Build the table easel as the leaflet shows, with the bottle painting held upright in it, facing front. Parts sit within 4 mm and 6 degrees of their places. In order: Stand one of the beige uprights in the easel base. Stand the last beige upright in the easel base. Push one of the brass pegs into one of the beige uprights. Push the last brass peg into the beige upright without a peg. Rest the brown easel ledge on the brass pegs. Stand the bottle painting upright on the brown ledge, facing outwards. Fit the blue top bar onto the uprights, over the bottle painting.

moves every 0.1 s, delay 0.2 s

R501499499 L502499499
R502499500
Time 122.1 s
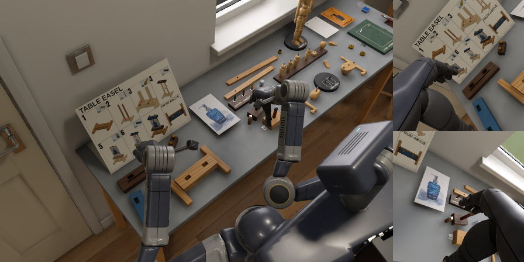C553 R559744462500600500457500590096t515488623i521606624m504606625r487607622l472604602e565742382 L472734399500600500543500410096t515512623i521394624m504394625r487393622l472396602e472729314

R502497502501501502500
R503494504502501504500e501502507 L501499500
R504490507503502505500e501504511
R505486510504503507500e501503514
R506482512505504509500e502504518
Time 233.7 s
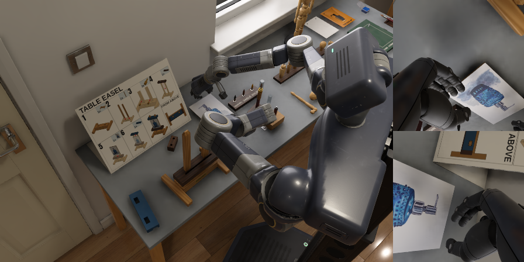C553 R510797532520586547406531483028t515526624i524568625m506568625r490541566l479539559e597717511 L540789487451538579476407529026t515474624i521433625m504432625r488432622l472430609e515706411

R500512499
R501511499
R500508499500501500500
R501508499
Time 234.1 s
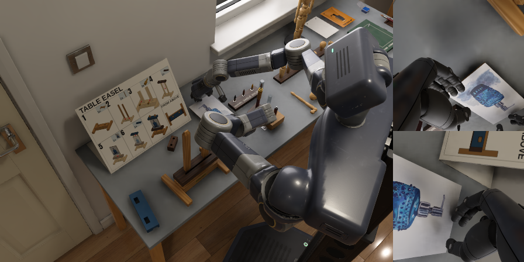C553 R510802533520586547406531483028t515526624i523568625m506568625r490541566l479539559e596720510 L540789487451538579476407529026t515474624i521433625m504432625r488432622l472430609e515706411

R501506500
R500503500
R500501499i501502501
hold
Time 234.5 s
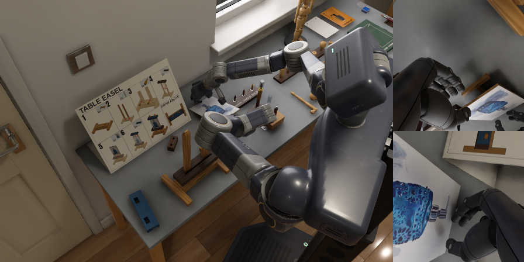C553 R510805533520586546406531484027t515526624i523567625m506568625r490541566l479539559e595722509 L540789487451538579476407529026t515474624i521433625m504432625r488432622l472430609e515706411

hold
Ri501503501 L499501501
Ri501504501 L497502503
L495504507501500500500
L493505511
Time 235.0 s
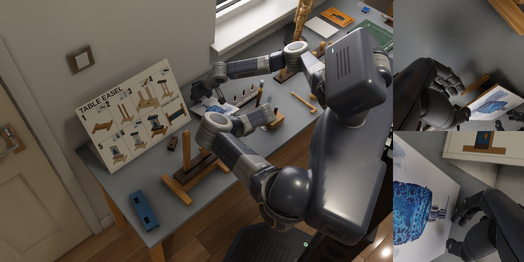C553 R510805533520586546406530484027t515526624i523566625m506568625r490541566l479539559e595722509 L540789488451538579476407529026t515474624i521433625m504432625r488432622l472430609e515706411

Ri501505501 L492506512501501500500
L492506511e504504501
L493505510e505503502
Ri501505501 L495504508t500495500i500504500m500504500r500504500l500504500e504503501
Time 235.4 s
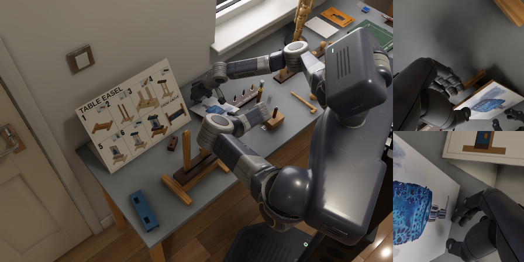C553 R510805533520586546406530484027t515526624i523566625m506568625r490541566l479539559e595722509 L537792493452537579476407528026t515474624i521433625m504432625r488432622l472430609e516709411

R501501498i501505501 L497503505i500505500m500505500r500505500l500505500
L498501503t500495500i500505500m500505500r500505500l500505500
L499500501t500495500i500505500m500505500r500505500l500505500
Ri502504501 Lt500495500i500505500m500505500r500505500l500505500
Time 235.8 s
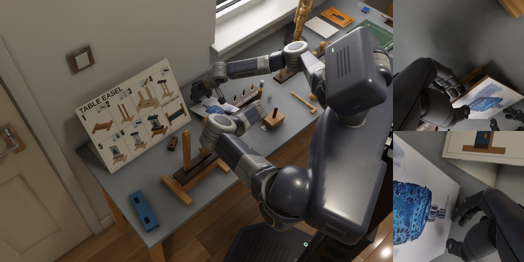C553 R510805533520586546406530484028t515526624i523568625m506568625r490541566l479539559e595722509 L534794497452537580476407528018t515470624i521437626m504436625r488436622l472434609e518710412

Lt500495500i500506500m500505500r500505500l500505500
Lt500495500i500506500m500505500r500505500l500505500
Lt500495500i500506500m500505500r500505500l500505500
Lt500495500i500501500m500505500r500505500l501505500
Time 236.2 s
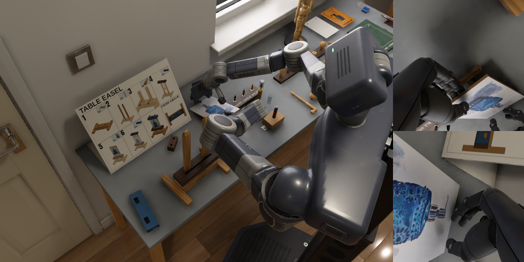C553 R510805533520586546406530484028t515526624i524569626m506568625r490541566l479539559e595722509 L534794497452537580476407528006t515464625i521443626m504442625r488442622l472440609e518710412

Lt500498499i500503499m500501499r500506500l501506500
R501498497 Lt502482493i499511496m500504498r500503499l500505500
R501494498 Lt504466482i498519491m500508495r501506497
R500485500i501502500 Lt506457474i498524488m500511494r501508496
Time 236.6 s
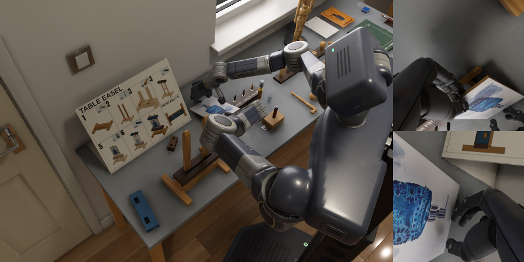C553 R510805533520586547406530484028t515526624i524569626m506568625r490541566l479539559e595722509 L534794497452537580476407529002t515463625i521446626m504445625r487447623l472447609e518710412

R498475504i499499499e499486505 Lr501507497
R495469509i499497499e497482505 L501496498
R494467513e494483504 L501492498t506460476i498526487
R493467515i499498500 L500487499t505461476i498527486
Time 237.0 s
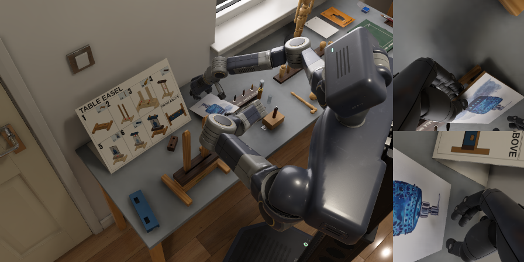C553 R509797535520586546406531484029t515526624i525571626m506568625r490541566l479539559e596719510 L534794497452537580477407529000t516459624i521445626m503447625r487448622l472449609e518710412

R493469515 L500483499
R495476511 L500481499
R497484506 L501481498
R499492502 L501485498
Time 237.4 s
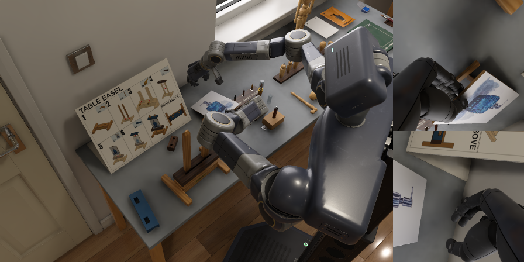C553 R506784542520586546406531484028t515526624i523568625m506568625r490541566l479539559e594712512 L534788497452537580476407529000t516459624i521445626m503447624r488449621l472449609e517707412

R500497500 L500491499
L500495499
hold
hold
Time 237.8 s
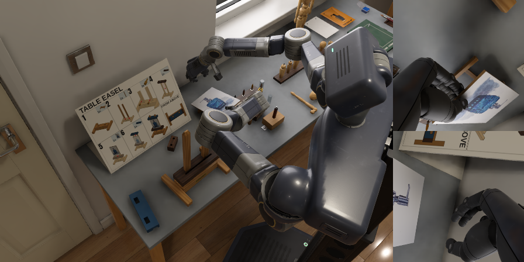C553 R505781543520586546406531484028t515526624i523568625m506568625r490541566l479539559e593710512 L534783497452537580476407529000t516459624i521445626m503447624r488449621l472449609e515704411

L502498493
L505498486e496495498
L508497476e493491496
L510496465
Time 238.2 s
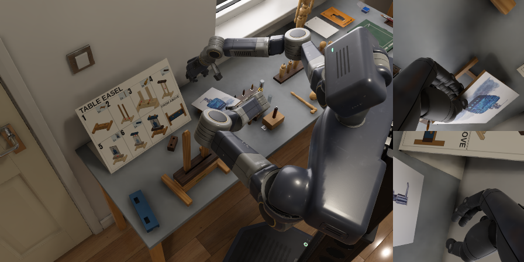C553 R505781543520586546406531484028t515526624i523568625m506568625r490541566l479539559e593710512 L535782495452537580476407529000t516459624i521445626m503447624r488449621l472449609e514704411

L512496458
L514497454
L517496454t503461476i498528485e490495493
L518493458e496494497
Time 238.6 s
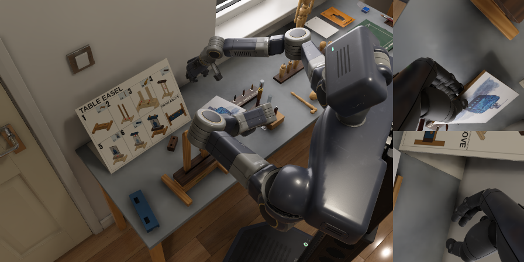C553 R505781543520586546406531484028t515526624i523568625m506568625r490541566l479539559e593710512 L540781480452537580476407529000t516459624i521445626m503447624r488449621l472449609e510700408

L518489473e502494502
L518485491
L514484513
L509483531
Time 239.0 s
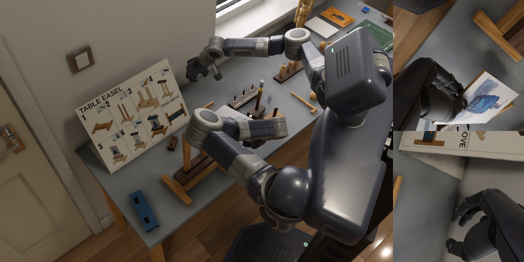C553 R505781543520586546406531484028t515526624i523568625m506568625r490541566l479539559e593710512 L548778466452537580476407529000t516459624i520445626m503447624r488450621l472449609e508697407

L505486537
L502487534e512497508
L502489527e511496507
L503491519e508498505
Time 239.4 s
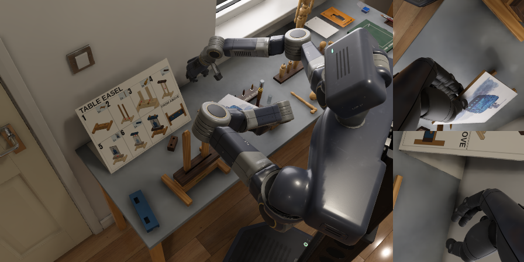C553 R505781543520586546406531484028t515526624i523568625m506568625r490541566l479539559e593711512 L551771479452537579476407529000t516459624i520445626m503447624r488450621l472449609e513696411

L502494511e505500503
L502496505e502500501
Le502500501
L500498499501500500500
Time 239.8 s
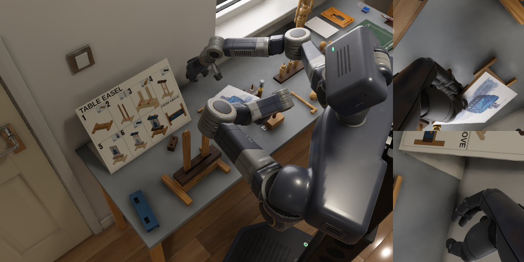C553 R505781543520586546406531484028t515526624i523568625m506568625r490541566l479539559e593710512 L552768487452537579476407529000t516459624i520445626m503447624r488450621l472449609e517695413

hold
Lt502461477m502509496r500503499
hold
B499504497
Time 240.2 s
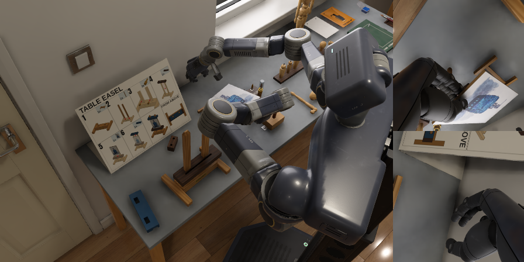C553 R505781543520586546406531484028t515526624i523568625m506568625r490541566l479539559e593711512 L552767487452537580476407528000t516459624i520445626m503447624r488450621l472449609e517694413

B497511491
Lm500508496r501504498 B495520484
B493527478
B492535473
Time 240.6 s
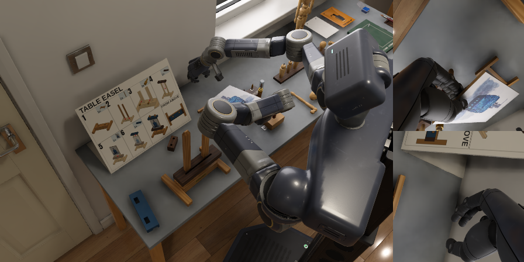C553 R507782543521586546406531485028t515526624i523568625m506568625r490541566l479539559e594711510 L552768486453537580476407529000t515460624i520445626m505447625r487449622l472449609e517694412

B490542468
B489548462
B488552458
B487557454
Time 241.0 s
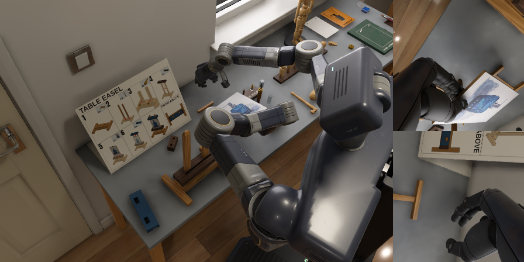C553 R517781533525586544405531494028t515526624i523568625m506568625r490541566l479539559e600710496 L557768472461537584479407531000t515459624i520445626m504447625r487449621l472449609e514694404

B486561451
B486564449
B486566448
B486568446
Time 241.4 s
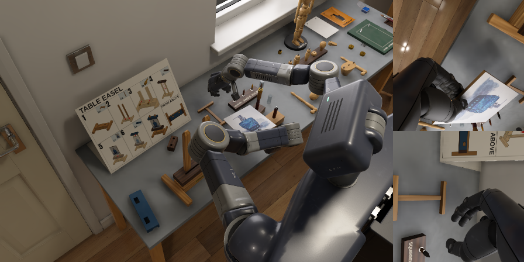C553 R531781518531586540405531508028t515526624i523568625m506568625r490541566l479539559e607711470 L562768452474537589484407533000t515459624i520445626m504447625r487449621l472449609e510694391

B485568446
B485567447
Li498528484 B486564449
B487562450
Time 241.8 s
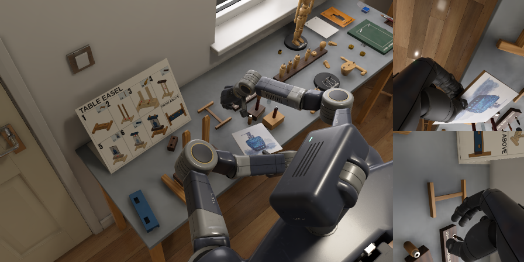C553 R543781498538586534408531524028t515526624i523568625m506568625r490541566l479539559e611711439 L563768429489537592490407536000t515459624i520445626m504447625r487449621l472449609e502694377

B487558453
B488554457
B489548462
B490542466
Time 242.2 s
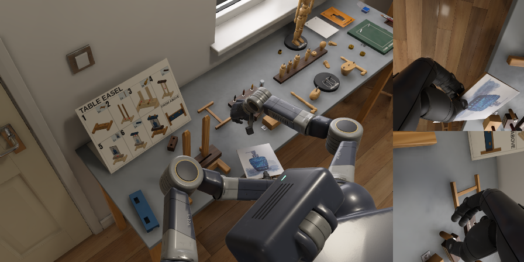C553 R552781479542586528413531537028t515526624i523568625m506568625r490541566l479539559e609711409 L561768407503537593495407537000t515460624i522446626m504447625r487449622l472449609e493695365

B491536471
B493529477
B495521483
B497513490
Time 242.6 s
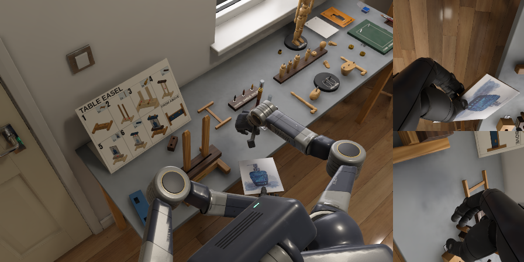C553 R556781466545586524417531546028t515526624i523568625m506568625r490541566l479539559e606711389 L558768393512537592499407537000t515460624i522446626m504447625r487449622l472449609e485695358

B498506496
hold
hold
hold
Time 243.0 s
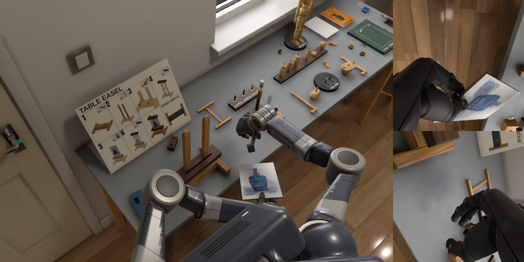C553 R556781462545586522418531548028t515526624i523568625m506568625r490541566l479539559e604711383 L556768390515537592500407537000t515460624i522446626m504447625r487449622l472449609e483695356

hold
hold
hold
hold
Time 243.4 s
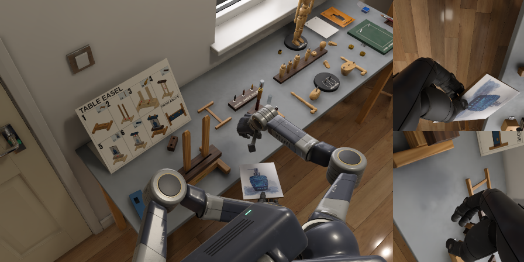C553 R557781463545586522418531548028t515526624i523568625m506568625r490541566l479539559e604711383 L557768390514537592500407537000t515460624i522446626m504447625r487449622l472449609e483695356

hold
hold
Rt500497501i500505501m500502501r500499501
Rt500486502i500516502m500510502r500496509l500500502
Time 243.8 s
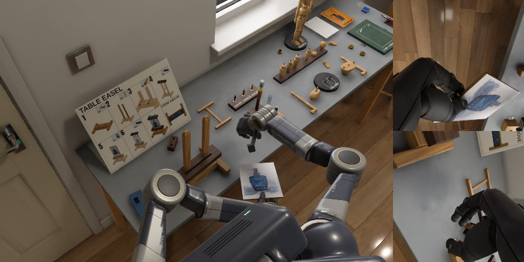C553 R557781463545586522418531548028t515526624i523568625m506568625r490541566l479539559e604711383 L557768390514537592500407537000t515460624i522446626m504447625r487449622l472449609e483694356

Rt500474501i499525501m499519502r498509538l501500523
Rt500471499i498530498m498531500r497538552l498521545
Rt501479498r497565540l491555541
Rt500487497i499510497m499515498r498555515l492558519
